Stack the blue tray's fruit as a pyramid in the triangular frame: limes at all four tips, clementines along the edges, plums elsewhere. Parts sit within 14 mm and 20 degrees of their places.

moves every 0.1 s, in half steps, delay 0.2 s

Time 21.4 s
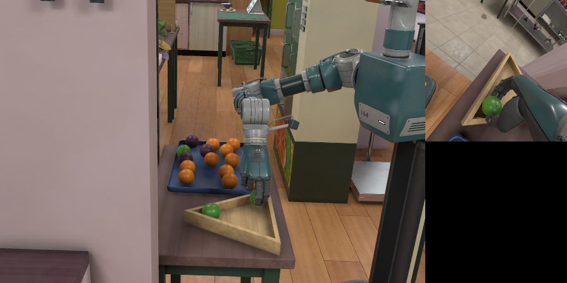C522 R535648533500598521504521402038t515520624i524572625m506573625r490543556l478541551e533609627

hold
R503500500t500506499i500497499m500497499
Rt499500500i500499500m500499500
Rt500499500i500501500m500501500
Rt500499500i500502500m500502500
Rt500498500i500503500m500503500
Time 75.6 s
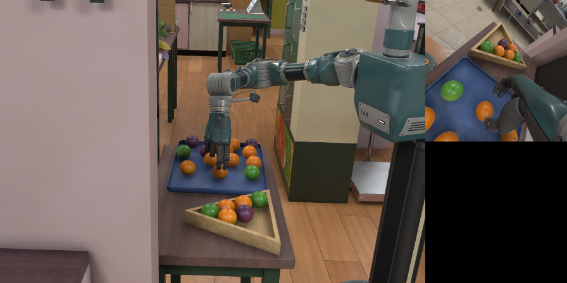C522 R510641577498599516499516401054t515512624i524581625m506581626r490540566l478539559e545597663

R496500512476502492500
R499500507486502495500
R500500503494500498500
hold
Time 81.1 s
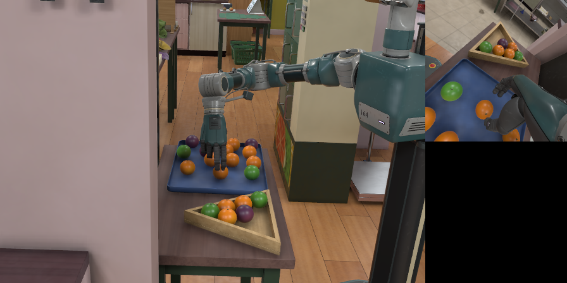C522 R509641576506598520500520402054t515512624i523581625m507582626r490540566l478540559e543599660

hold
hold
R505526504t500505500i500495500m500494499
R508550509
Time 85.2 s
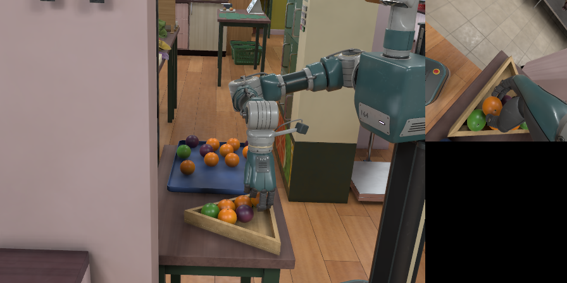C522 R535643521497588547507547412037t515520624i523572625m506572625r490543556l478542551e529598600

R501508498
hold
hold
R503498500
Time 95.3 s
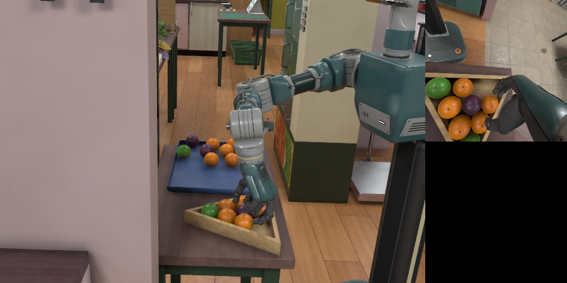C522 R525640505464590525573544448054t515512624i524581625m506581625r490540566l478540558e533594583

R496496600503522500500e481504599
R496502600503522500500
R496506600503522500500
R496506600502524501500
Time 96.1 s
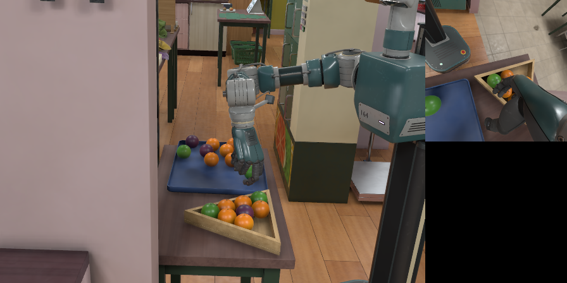C522 R523635547473589537552546428054t515512624i524581625m506581625r490541566l478540560e528594624

R496506600504522501500
R497504599503522502500e537484592
R497508599502522501500
R494510599502522501500
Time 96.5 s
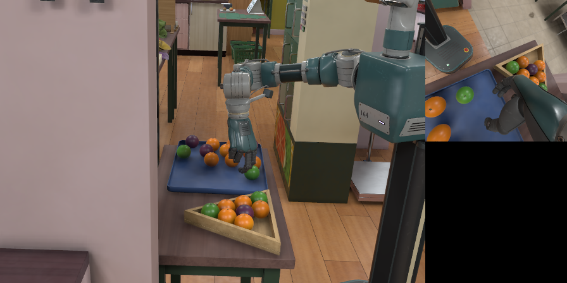C522 R522637570480588542539547421054t515512624i524581625m506581625r490541566l478540560e534594646

R497516586502518501500
R499524563502514501500
R499522537503510500500
hold
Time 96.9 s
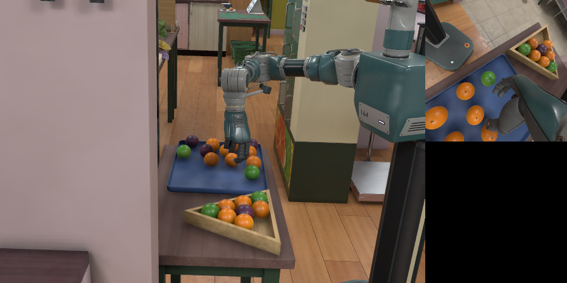C522 R521639591486588546526548416054t515512624i524581625m506581625r490541566l478540560e545591665

R502502501500500500500
hold
hold
R500524510t500505500i500495500m500495500
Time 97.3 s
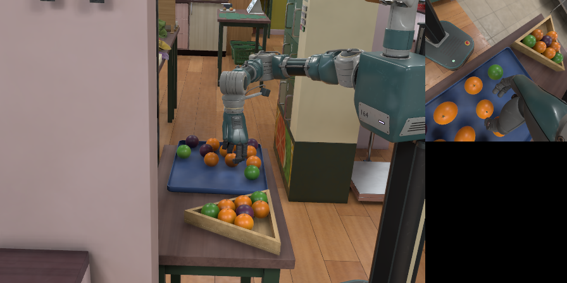C522 R521642596488587547522549415054t515512624i524581625m506581625r490541566l478540560e548591668

R496546522
R496542522t500505500i500495500m500495500
R499524512t500504500i500495500m500495500
R500512503t500504500i500495500m500495500
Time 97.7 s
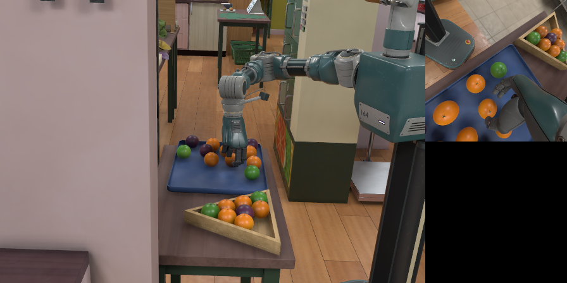C522 R520648598488587547522548415047t515516624i524578625m506578625r490541566l478540560e550593670

Rt500499500i500495500m500495500
R503500500i500495500m501500500
Rt500504500i500499500m500499500
Rt501511499i500499500m500498499r500500498l501500498
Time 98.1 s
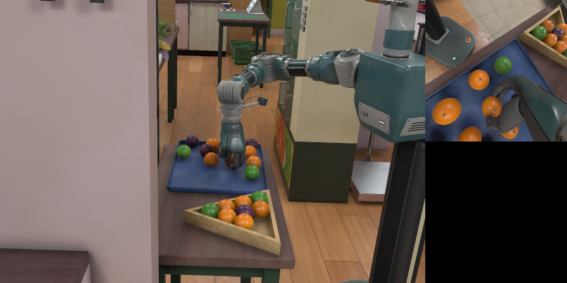C522 R520651600488588547522548415041t515517624i524572625m506573625r490541566l478540560e551593671

Rt501515498i499497499m499495498r500500497
R501494498t501511498i499497499l501500497
R502486497i499496499m500495499r500500497
R503468490r500500497l501500498
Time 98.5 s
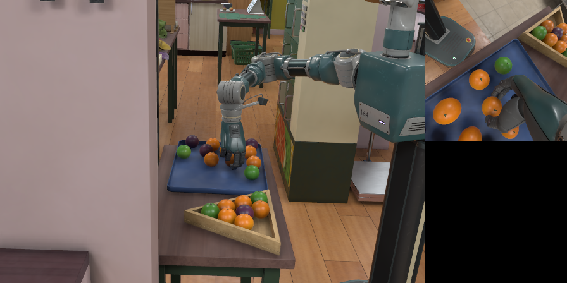C522 R520651600488588547522548415040t515517625i524572626m506573625r490541565l479540559e551593671

R504454478500502500500i500495499l501500498
R510452447500506500500t500510499r500500497l500500498
R515456418500506500500l500500498
R517468402502506501500r500501497l500500498e447502428
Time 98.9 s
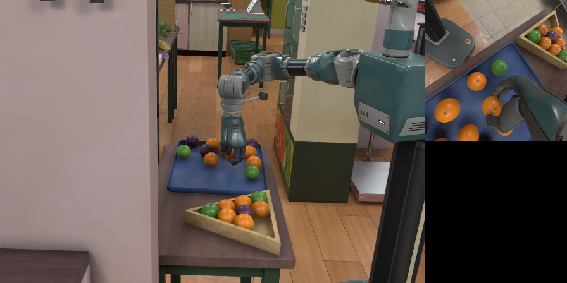C522 R520645598488588547522548415038t515519624i524572625m506573625r490540561l479540555e549592670

R518480398502508501500
R520486396500508500500r500501498l500501498
R520486396500506500500
R521488397500506500500
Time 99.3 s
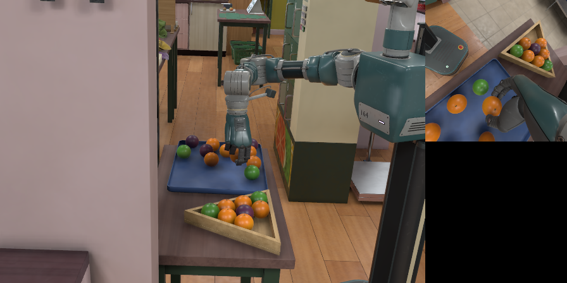C522 R523639581490587548518549414038t515519624i524572625m506573625r490541558l479540553e538593654

R521488397499506502500i499495499m500494498r500501499l500501499
R518488398499506502500
R520488396499506502500e482492403
R520488396500506500500r499501499
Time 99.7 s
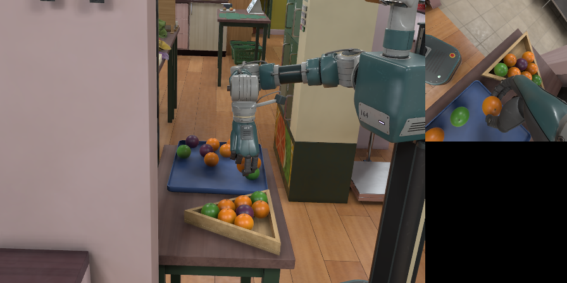C522 R527636559493587548514549414038t515519624i524572625m506573625r490541557l478541552e530595633

R520486396500506500500
R520490399499508502500
R520492399499508502500
R519508401499506502500
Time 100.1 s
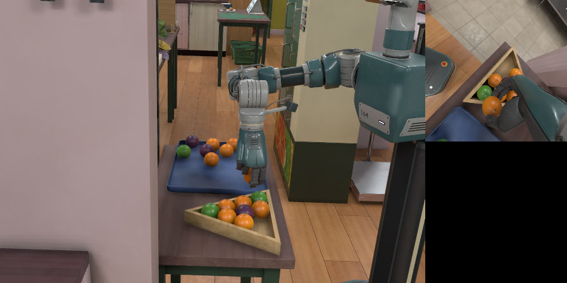C522 R531633536495587549510549413038t515519624i524572625m506572625r490542556l478542551e527593611

R518526408499506502500
R514542440
R508548471499504502500
R503532492e504510495
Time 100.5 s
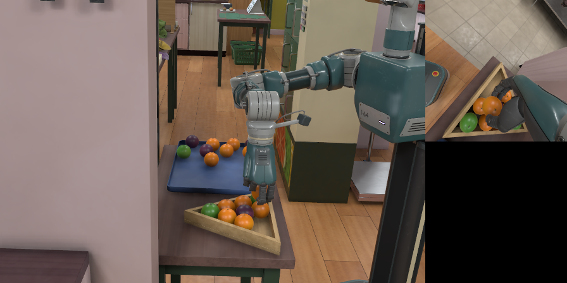C522 R535635512498587549504549413038t515519624i524572625m506572625r489543556l478542551e530593590

hold
R502500501
hold
hold
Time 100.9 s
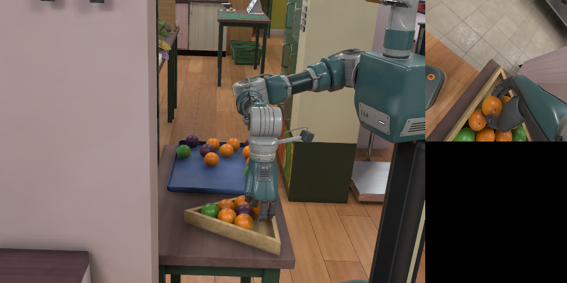C522 R536641508498588548502548413038t515519624i524572625m506572625r489543556l478542551e532595587

hold
R501522498
R500542497
R501538498
R503520500
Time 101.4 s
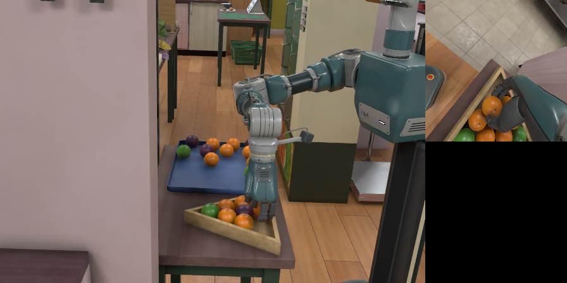C522 R535642508498588548502548412038t515519625i524572625m506572625r489543556l478542551e532596587

R503508500
hold
hold
Rt500508498i500497499m500496499
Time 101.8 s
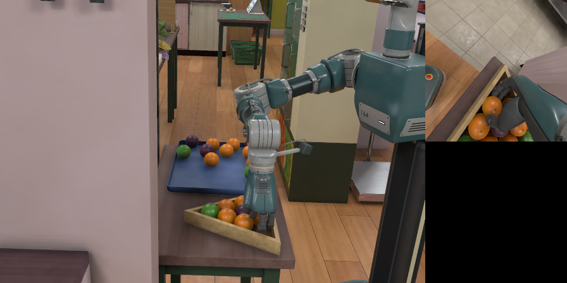C522 R535649508498588548502548412038t515519625i524572625m506572625r489543556l478542551e532599587

Rt500503500i500499500m500499500
Rt500499500i500501500m500501500
Rt500499500i500501500m500501500
Rt500498500i500502500m500502500
Rt500498500i500502500m500502500
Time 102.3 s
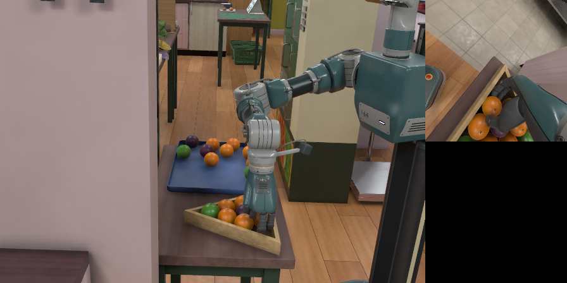C522 R535649508498588548502548412040t515518625i524573625m506573625r489543556l478542551e532599587

Rt500495500i500506500m500506500r500499501l500499501
Ri500507500m500506500r501497503
Rr500498506l501498505
Rl501499504
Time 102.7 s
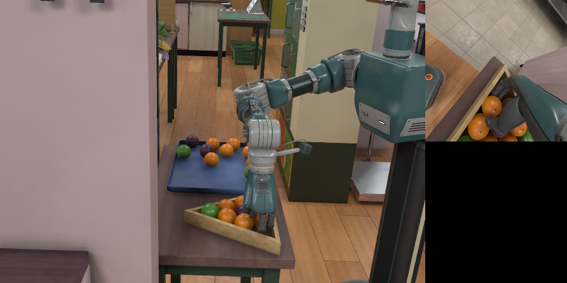C522 R535649508498588548502548412046t515515625i524576625m506576625r490542556l478541551e532599587

R503498500r500500503
R503490500r500500502l501499503
R503480500r500500502
R502462501496496499500r500500502l501499503
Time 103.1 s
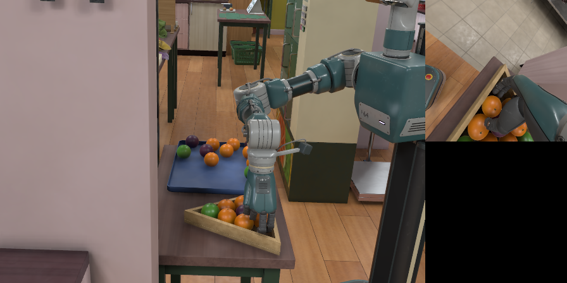C522 R535649508498588548502548412054t515512624i524581625m506581625r490540562l478540555e532599587

R501446508491492495500r500500502l500500502
R500434533484488495500r500500502
R499434563479484494500r500500502
R500456588478482493500
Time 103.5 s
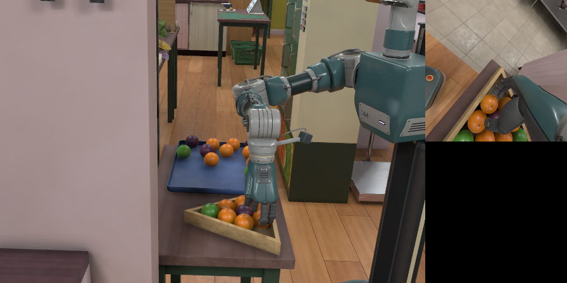C522 R535641508498589545506545411054t515512624i524581625m506581625r490540564l479538559e531597589

R499484603478482493500e494518632
R498504610479484491500
R498510610479484491500
R500514608478482493500
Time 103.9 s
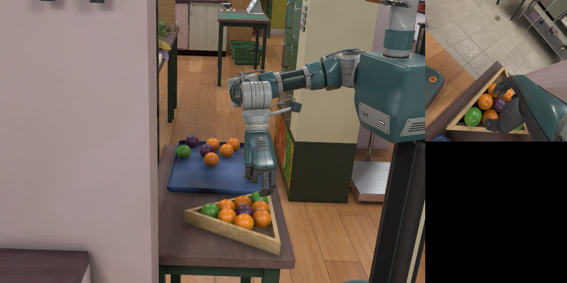C522 R535632522497595531517531407054t515512624i524581625m506581625r490540566l479539559e528598613

R500514608478482493500
R498514607479482491500
R498514607479482491500
R498514607478482493500
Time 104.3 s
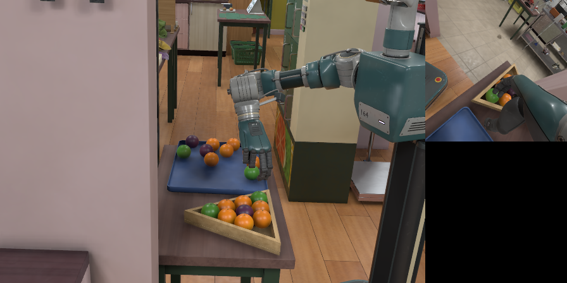C522 R534635549499599512533511406054t515512624i524581625m506581625r490540566l479539559e536603643

R498516604478482493500
R498518584482486494500
R499520560488490496500
R500512530
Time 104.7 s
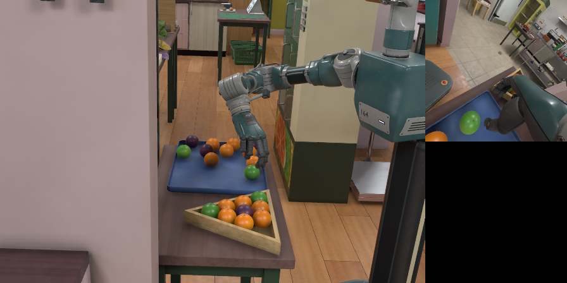C522 R534638572504600495545493411054t515512624i524581625m506581625r490540566l479539559e551602668

R501504508
hold
hold
R504528495t500503500i500497500m500497500
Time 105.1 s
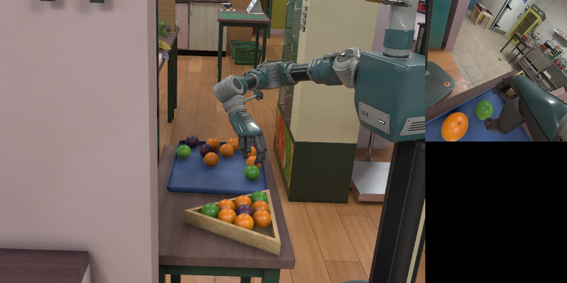C522 R533641580506599489549488414054t515512624i524581625m506581625r490540566l479539559e557601674

R505554494t500505500i500495500m500495500e501510498
R504550495i500495500m500495500
R504528498t500505500i500495500m500495500
R504512498t500504500i500495500m500495500
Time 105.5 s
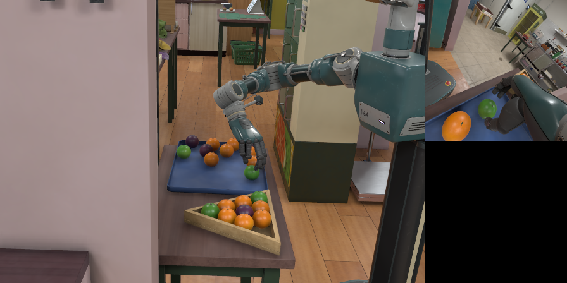C522 R534647579506599490549488414050t515514625i524579625m506578625r490540566l479539559e557602673

R504504498t500504500i500495500m500495500
Rt500501500i499500500m500499500
Rt501506499i499499500m500498499r500500499
Rt501510498i499497499m500496498r500500497l501501498
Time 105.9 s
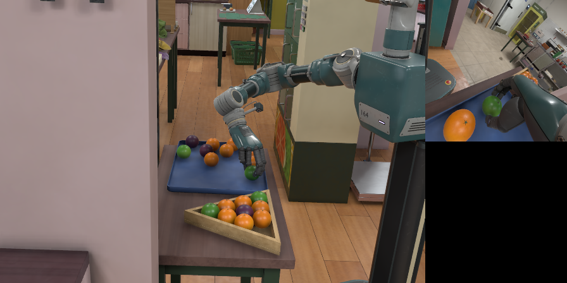C522 R534651579506599489549488414041t515517625i524573625m506573626r490540566l479539559e557603673

Rt501512498i500495499m500495498
R503494500r500500497l501501497
R501486498t500511498i500494499m500494498r500500497
R501468493m500494499l500500498
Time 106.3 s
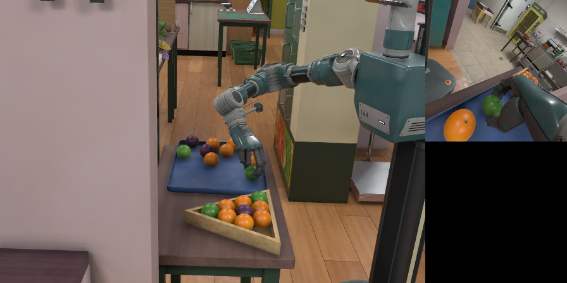C522 R534651579506599490549488414039t515519624i524573625m506573625r490540563l479540557e557603673

R502452481r500500497l500500498
R504442452
R504444422r500501497l500501498
R503460404
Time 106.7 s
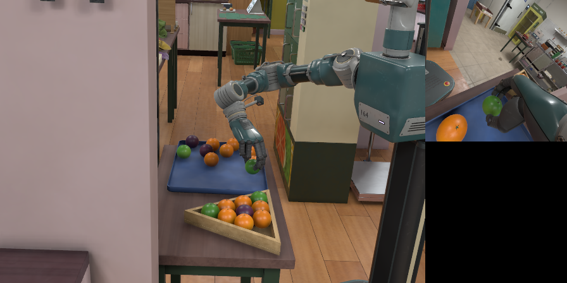C522 R534645578506599490549488414038t515519624i524573625m507573625r490540561l479540555e555602672

R504478397r500501498l500501498
R505486395e450516414
R505488392r500501498l500501498e454510409
R505488392e461508407
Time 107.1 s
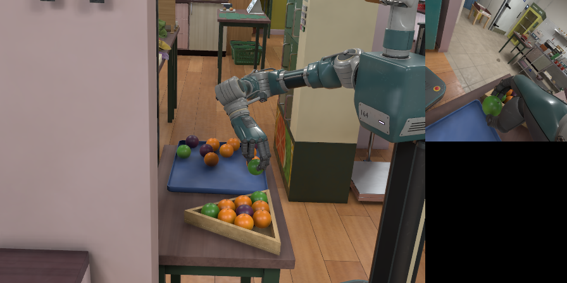C522 R534636556506599490549488414038t515519624i524573625m507573625r490541558l478541552e544606657

R506490394e466506403
R505490395499500502500r499502499e472502402
R504488394e477498402
R504488394e483494401
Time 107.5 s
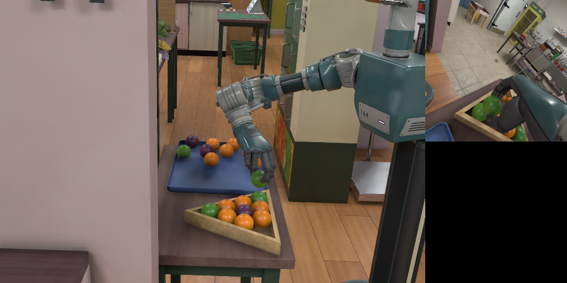C522 R535634532507599490549488414038t515519624i524573625m507573625r490542556l478542551e535608636

R505494395e490494401
R505508398e499498403
R505526405e508506415
R505542435
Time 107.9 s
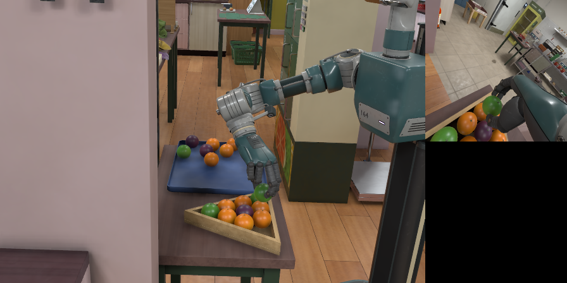C522 R535632509507599490549488414038t515519624i524573625m507573625r490543556l478542551e531607614

R503550470
R502532491
R501512498
hold
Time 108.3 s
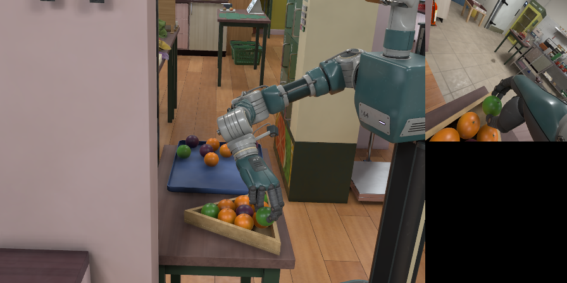C522 R535640497507599490549488414038t515519624i524573625m507573625r490543556l478542551e533609601

hold
R500520503
R499538504
R499534502
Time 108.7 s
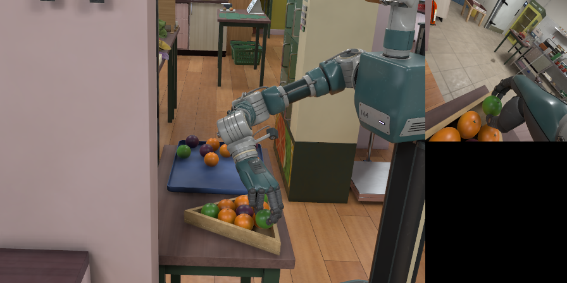C522 R535642497506599489549488414038t515519624i524573625m507573625r490543556l478542551e533610601

R500518500
R503506500
hold
hold
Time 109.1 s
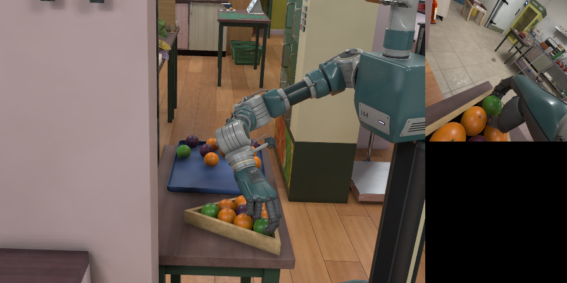C522 R534648498506599489549488414038t515520624i524573625m507573625r490543556l478542551e534613601

Rt501508499i499496500m500495499
Rt500503500i500499500m500498500
Rt500499500i500501500m500501500
Rt500499500i500501500m500501500
Rt500498500i500502500m500502500
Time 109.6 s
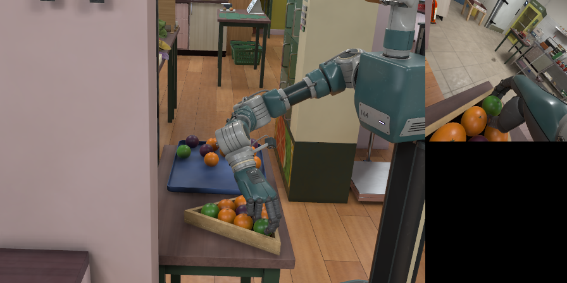C522 R534648498506599489549488414040t515519624i524573625m507573626r490543556l478542551e534614601

Rt500498500i500503500m500503500
Rt500494500i500506500m500507500r500499501l500499501
Rt500493500r500499502
Rt500493500r500498506l501498505
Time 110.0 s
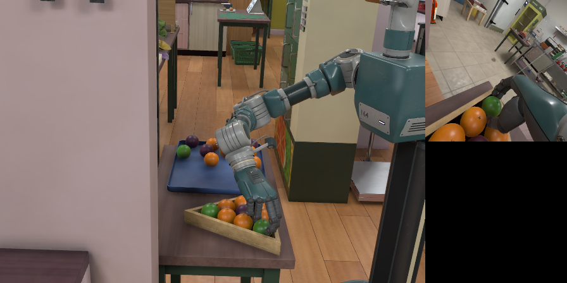C522 R534648498506599489549488414043t515517624i524576625m507576626r490543556l478542551e534613601

Ri500502500r500499504l501499503
Rr500499506l501499506
R501492498t500498500r500499505
R503480500l500499504
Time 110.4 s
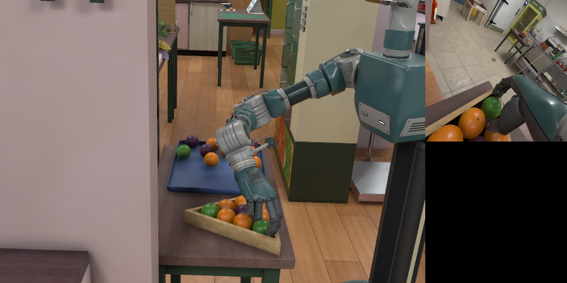C522 R534648498506599489549488414056t515510624i524581625m507581626r490541561l478540555e534613601

R504464505502500501500t500499500l500500502
R502452517503500502500t500502500r500500501
R503450545505502504500t500503500e483470538
R505456575509502505500
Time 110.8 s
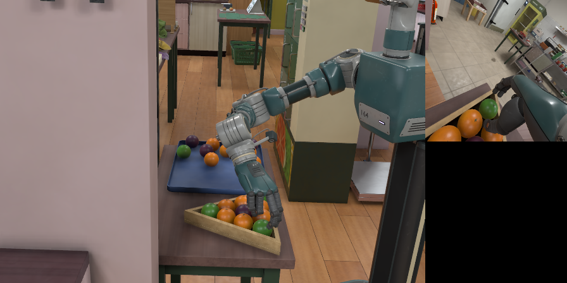C522 R534643499506599490549489414057t515509624i524581625m507581626r490540565l478539559e533612602

R505476595509502505500
R506492600509502505500
R507502602510502503500
R507504602510502503500
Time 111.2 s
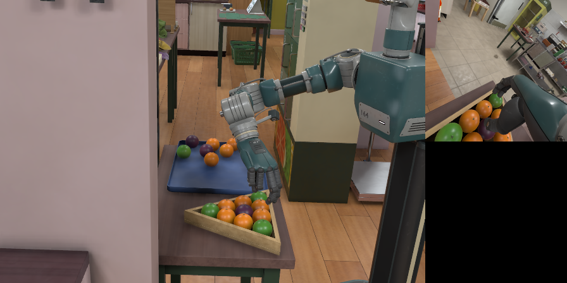C522 R535636516502600495548495412055t515512624i524581625m507582626r490540566l478539560e531606614

R506506600509502505500
R506504600509502505500e520486589
R506504600510502503500e524480590
R506504600510502503500e530480589
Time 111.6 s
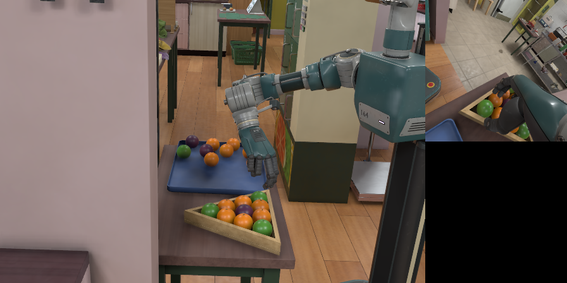C522 R536636539499600502546502411054t515512624i524581625m507582626r490540566l478539560e533606634

R506504600509502505500e537480587
R506504600509502505500e544480587
R506504600510502503500e548474582
R506506600510502503500
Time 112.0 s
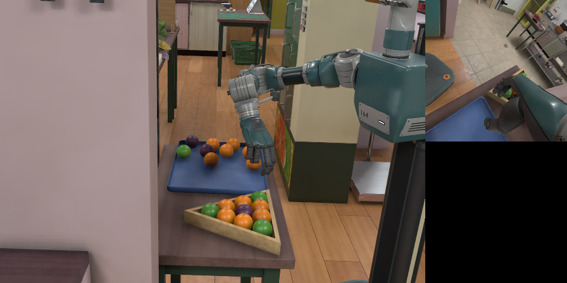C522 R537637562495600508544510411054t515512624i524581625m507582626r490540566l478539560e540601654

R506506600509502505500
R507506596509502505500
R506510580508502503500
R504514556506502502500
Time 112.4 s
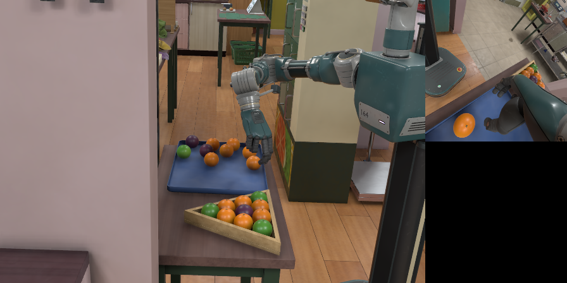C522 R537639584492599515542517411054t515512624i524581625m507582626r490540566l478539560e552595672

R502510530
hold
hold
hold
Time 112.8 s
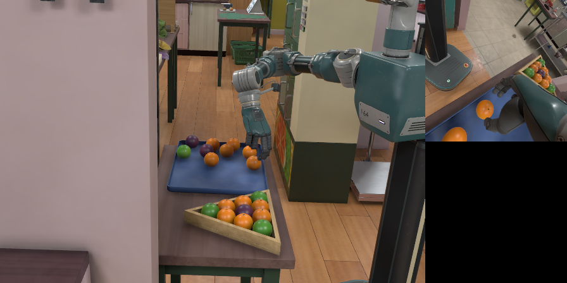C522 R538641595491598518541520411054t515512624i524581625m507582626r490540566l478539560e561590681

R500526503t500503500i500497500m500497500
R498550506t500505500i500495500m500494500
R499546507i500495500
R499528504t499504500i500495500m500494500
